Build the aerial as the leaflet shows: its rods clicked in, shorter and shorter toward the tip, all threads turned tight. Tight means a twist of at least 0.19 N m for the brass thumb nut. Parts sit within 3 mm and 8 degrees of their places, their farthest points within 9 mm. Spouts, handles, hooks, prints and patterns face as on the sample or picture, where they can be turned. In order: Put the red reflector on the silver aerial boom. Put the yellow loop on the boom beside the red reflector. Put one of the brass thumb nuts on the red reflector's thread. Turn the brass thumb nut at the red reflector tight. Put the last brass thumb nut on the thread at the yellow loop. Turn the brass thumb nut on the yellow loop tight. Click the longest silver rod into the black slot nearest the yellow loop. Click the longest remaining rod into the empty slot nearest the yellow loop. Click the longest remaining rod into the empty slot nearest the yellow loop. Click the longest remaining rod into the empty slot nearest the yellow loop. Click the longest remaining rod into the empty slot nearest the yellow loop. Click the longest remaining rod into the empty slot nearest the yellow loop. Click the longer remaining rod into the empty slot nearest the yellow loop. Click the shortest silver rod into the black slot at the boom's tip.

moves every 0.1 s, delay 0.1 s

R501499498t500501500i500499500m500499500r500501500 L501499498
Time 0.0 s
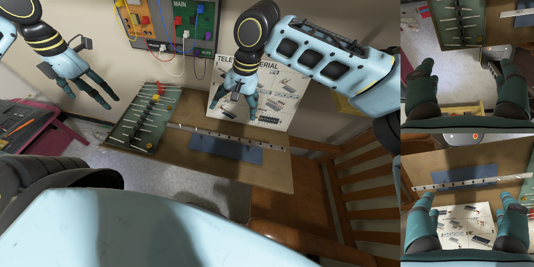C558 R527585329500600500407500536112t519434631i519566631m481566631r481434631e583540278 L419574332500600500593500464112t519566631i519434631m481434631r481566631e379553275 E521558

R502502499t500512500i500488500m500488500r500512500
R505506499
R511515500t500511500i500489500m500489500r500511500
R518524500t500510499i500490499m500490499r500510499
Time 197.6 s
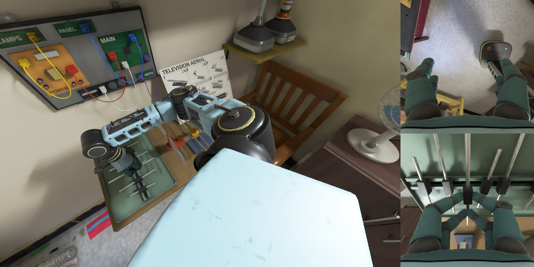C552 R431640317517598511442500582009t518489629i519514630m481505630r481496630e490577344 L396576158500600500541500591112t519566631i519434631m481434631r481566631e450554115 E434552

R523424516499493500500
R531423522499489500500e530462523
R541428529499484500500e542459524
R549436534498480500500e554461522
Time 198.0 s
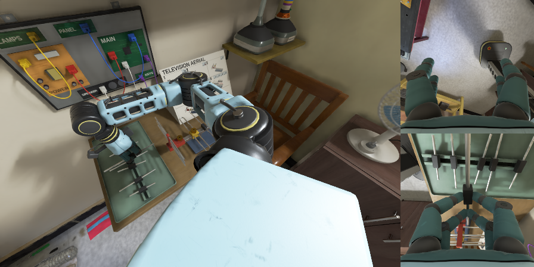C552 R437617322514598512436500577009t518489629i519514630m481505630r481496630e496568350 L396576158500600500541500591112t519566631i519434631m481434631r481566631e450554115 E434552

R556448539498475500500e569468518
R561460542498472500500
R564472545498469500500
R566483546498468500500t500527484i500458467
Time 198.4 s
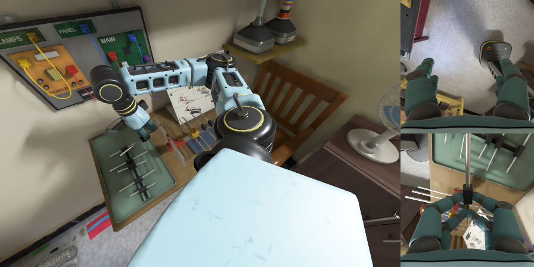C552 R454601334509599513418500557009t518489629i519514630m481505630r481496630e515557356 L396576158500600500541500591112t519566631i519434631m481434631r481566631e450554115 E434552

R567493547499467500500
R568500547499466500500
R567506547500466500500
R567511546501466501500e578476451
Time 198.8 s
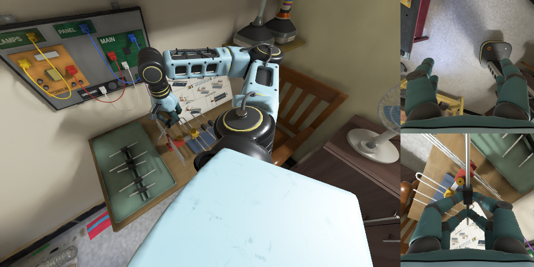C552 R474599348503599514403500524009t518489629i519514630m481505630r481496630e544550351 L396576158500600500541500591112t519566631i519434631m481434631r481566631e450554115 E434552

R566517545502466501500e566481448
R565521545502466501500
R564525544503466501500
R563529543504467500500
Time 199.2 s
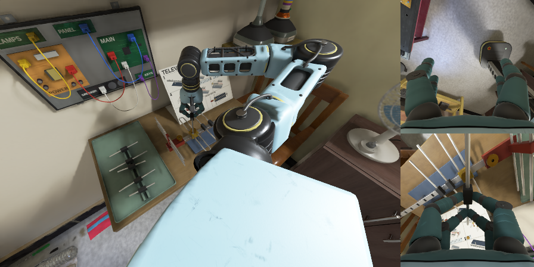C552 R494604363496599514401498488009t518489629i519514630m481505630r481496630e567542336 L396576158500600500541500591112t519566631i519434631m481434631r481566631e449554115 E434552

R560532541504469500500
R555534538504471500500e517500475
R546534532504475500500
R537531526504480500500
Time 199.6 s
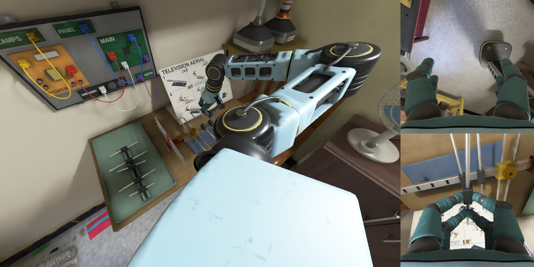C552 R512614375490598516410498456009t518489629i519514630m481505630r481496630e576540324 L396576158500600500541500591112t519566631i519434631m481434631r481566631e449554115 E434552

R525526517503486499500
R515519510
R508512505501496499500
hold
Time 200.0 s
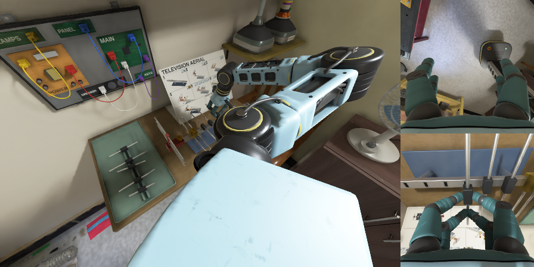C552 R520622381488598517418500443009t518489629i519514630m481505630r481496630e577541322 L396576158500600500541500591112t519566631i519434631m481434631r481566631e449554115 E434552

hold
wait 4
R499500499
hold
R499500499
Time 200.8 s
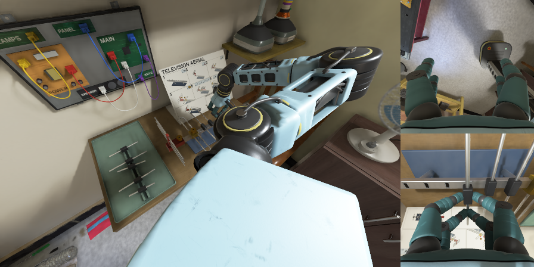C552 R520623381488598517418500443009t518489629i519514630m481505630r481496630e577541322 L396576158500600500541500591112t519566631i519434631m481434631r481566631e449554115 E434552

R499499499
hold
Rt500526485i500458466
hold
hold
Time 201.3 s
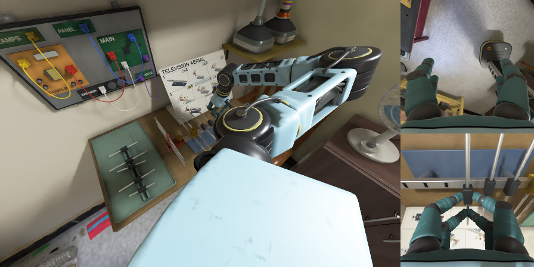C552 R520623381488598517418500443009t518488630i519514630m481505630r481496630e577541322 L396576158500600500541500591112t519566631i519434631m481434631r481566631e449554115 E434552

R501502500500500501500
R502504500499500502500
R502506500499500503500
R503507500
R502507500
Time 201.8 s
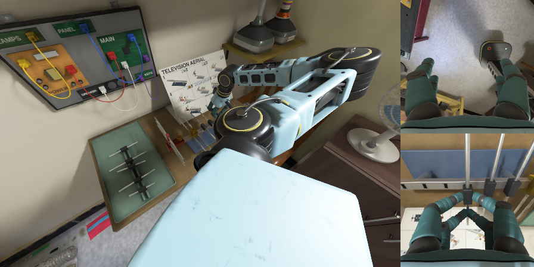C552 R520624381487598516418499442009t518488630i519514630m481505630r481496630e577541322 L396576158500600500541500591112t519566631i519434631m481434631r481566631e449554115 E434552

R501507499
R500507499
R500507499
R501506500
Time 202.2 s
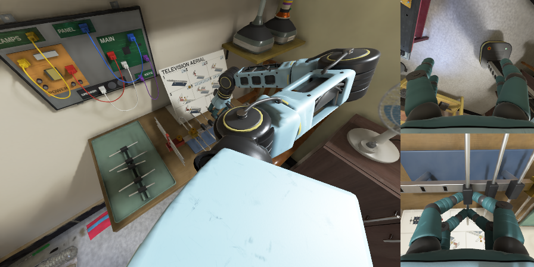C552 R521626381486598516418497443009t518488630i519514630m481505630r481496630e577542322 L396576158500600500541500591112t519566631i519434631m481434631r481566631e449554115 E434552

R501506500
R501508500
R501511500
R501514500
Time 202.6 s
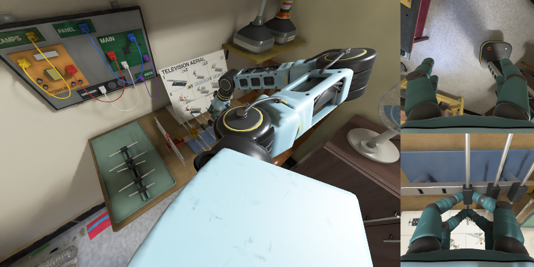C552 R521628381486598516418498442009t518488630i519514630m481505630r481496630e577542323 L396576158500600500541500591112t519566631i519434631m481434631r481566631e449554115 E434552

R501516499
R501517500499500500500
R501515500t501528483i500460470m500463467e499506503
R501507500
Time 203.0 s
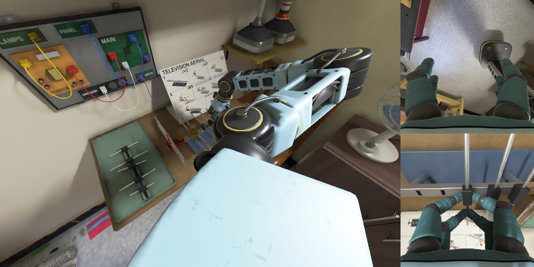C552 R521630382486598517418498443009t518488629i519513629m481504630r481495630e576542326 L396576158500600501541499591112t519566631i519434631m481434631r481566631e449554116 E434552

R501499500
R501497500
hold
hold
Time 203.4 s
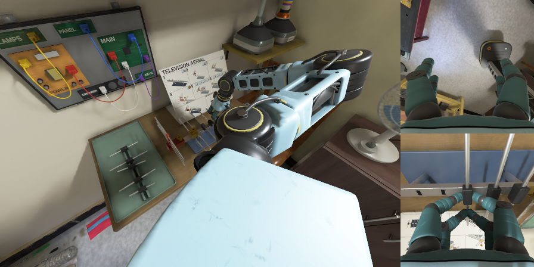C552 R521629381486598515418497442009t519488629i519513630m481504630r481495630e577543324 L396576158500600500542500591112t519566631i519434631m481434631r481566631e449554115 E434552

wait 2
Rt500515493i500476488m500478486r500522486
R501498499t499500500i500499500m500501500r500500499
Rt500498500i500502500m500502500r500498500
Rt500496500i500504500m500504500r500496500
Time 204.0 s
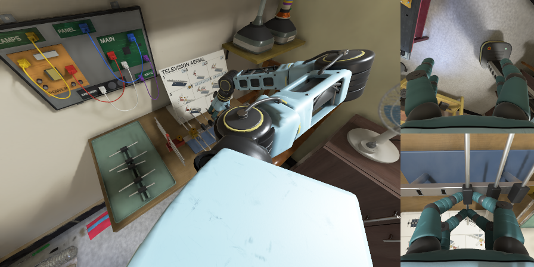C552 R521629381486598516418497442011t518487629i519514630m481505630r481495630e577543323 L396576158500600500541500591112t519566631i519434631m481434631r481566631e449554115 E434552

Rt501492500i500508499m500513500r500487500
Rt500490501i500509500m500513500r500487500
Rt500495501i500505500r500489500
Rt500499501i500500501m500506501
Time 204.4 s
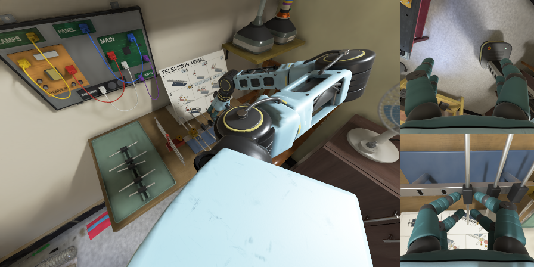C552 R521629381486598516418497442026t519480630i519521630m481515630r481485631e577543323 L396576158500600500541500591112t519566631i519434631m481434631r481566631e449554115 E434552

hold
R500499500r500498501
Rm500501500
Rr500499500
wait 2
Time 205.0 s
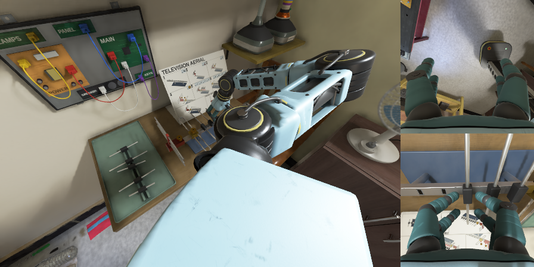C552 R520629381486598515418497442027t519479631i519521631m481521631r481478631e577543323 L396576158500600500541500591112t519566631i519434631m481434631r481566631e449554115 E434552

R501495500
R501488500
R500475499
R497464498500498500500
R488455493500495500500e504497492
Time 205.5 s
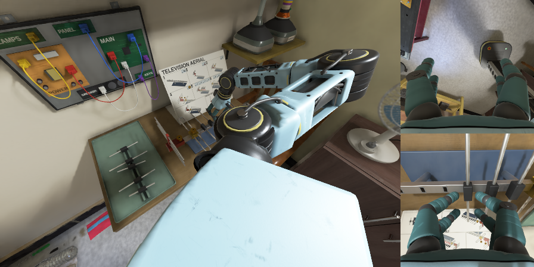C552 R521625381486598516418497443027t519479631i519521631m481521631r481478631e578542322 L396576158500600500541500591112t519566631i519434631m481434631r481566631e449554115 E434552

R476452488500490499500
R461453480499484498500
R448458474499478497500
R439466469499474497500
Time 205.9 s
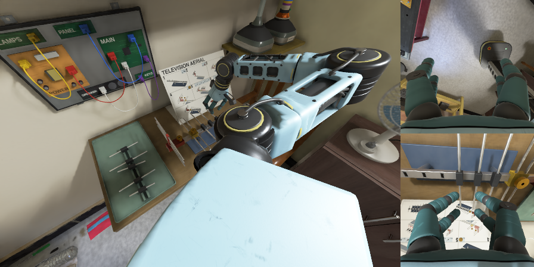C552 R514612378485598514423498436027t519479631i519521631m481521631r481478631e578541321 L396576158500600500541500591112t519566631i519434631m481434631r481566631e449554115 E434552

R433474466499472498500
R431481464499471498500
R430486463499470499500
R430490463499470499500
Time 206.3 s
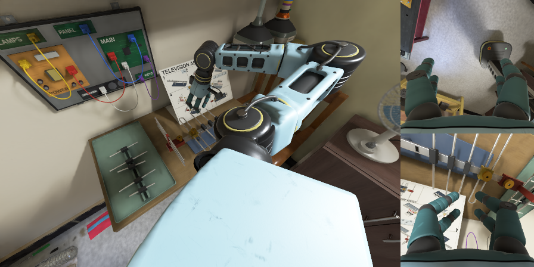C552 R495602368485598509445499417027t519479631i519521631m481521631r481478631e571541331 L396576158500600500541500591112t519566631i519434631m481434631r481566631e449554115 E434552

R429494463499470500500
R429498463499470500500
R429502463499470501500
R430506463499470501500
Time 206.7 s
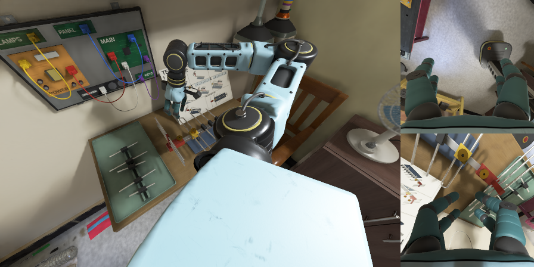C552 R472600357485599503474499403027t519479631i519521631m481521631r481478631e556545345 L396576158500600500541500591112t519566631i519434631m481434631r481566631e449554115 E434552

R430509463500471501500
R431513463500471502500
R431518464500471503500
R433524464500471503500e431521505
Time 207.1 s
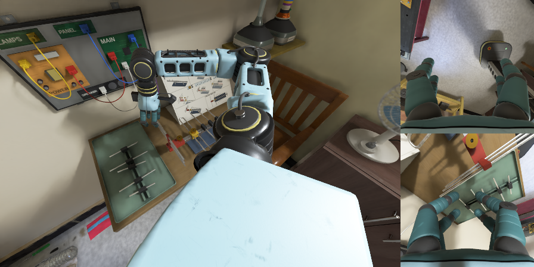C552 R450602346485599498506499400027t519479631i519521631m481521631r481478631e534553355 L396576158500600500541500591112t519566631i519434631m481434631r481566631e450554115 E434552

R434530465500472503500e430522498
R437537467500473503500e435521493
R442545470500475504500
R451552475500479504500
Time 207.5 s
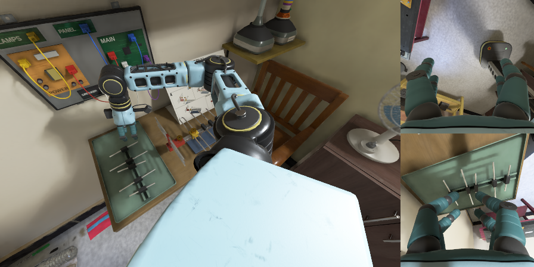C552 R429610335484598492536498407027t519479631i519521631m481521631r481478631e512560355 L396576158500600500541500591112t519566631i519434631m481434631r481566631e450554115 E434552

R461556480500483503500
R474553486500489503500
R484548492501493502500
R493537497
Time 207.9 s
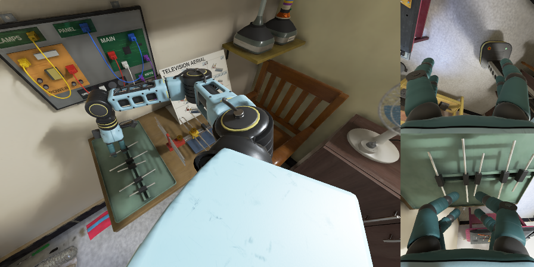C552 R415627328484598488555498416027t519479631i519521631m481521631r481478631e498567351 L396576158500600500541500591112t519566631i519434631m481434631r481566631e450554115 E434552

R497527500
R500516500
R501508501500500501500
hold
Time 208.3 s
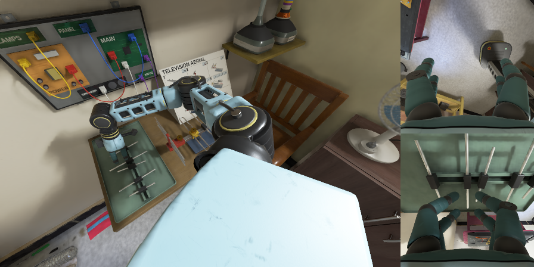C552 R412636327484598488557500418027t519479631i519521631m481521631r481478631e496571349 L396576158500600500541500591112t519566631i519434631m481434631r481566631e450554115 E434552

hold
hold
hold
hold
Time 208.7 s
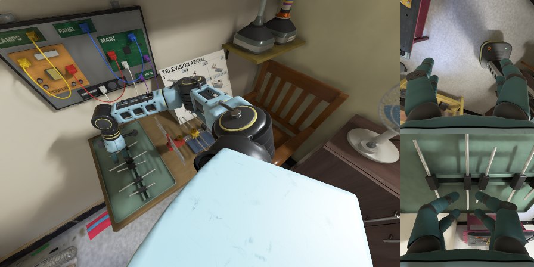C552 R412637327483598488557500418027t519479631i519521631m481521631r481478631e496572349 L396576158500600500541500591112t519566631i519434631m481434631r481566631e450554115 E434552

hold
R502499500
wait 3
R502504500t500503499i500495499m500495499r500504499
R502509500t500511497i500482494m500482494r500517495
R502517500t500504499i500492498m500492498r500507498
R502522500501499500500t500512496i500481492m500481492r500519493
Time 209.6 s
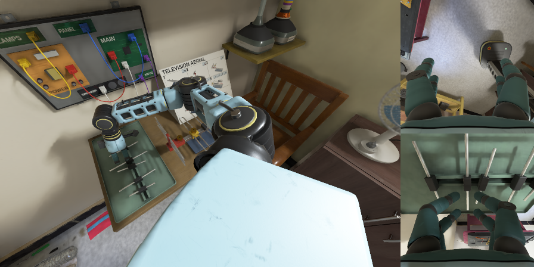C552 R413638327483598488557500418018t519482630i519517630m481517630r481483630e496572349 L396576158500600500541500591112t519566631i519434631m481434631r481566631e450554115 E434552

R502524501t500496502i500508503m500508503r500493503
R502522501
R502517500
R501512500
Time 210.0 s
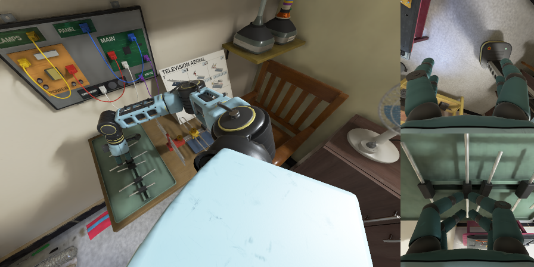C552 R413645327483598488558500419011t519485630i519512629m481512629r481487629e496575348 L396576158500600500541500591112t519566631i519434631m481434631r481566631e450554115 E434552

hold
R501503500
hold
hold
